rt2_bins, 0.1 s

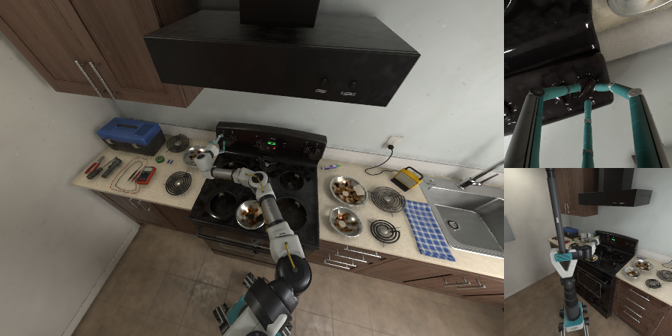R 877 -504 181, 56 -79 -25, 66 24 71, 33, tips 0 -23 200, 20 12 200, -20 11 200. Base. Head -42 50. Camera 64 -59 966, 47 -42 -77, -67 -74 0

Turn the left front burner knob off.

0 128 127 128 128 128 128 223 128 128 128 127 127 127 129 128 127 128 128 128 128 128
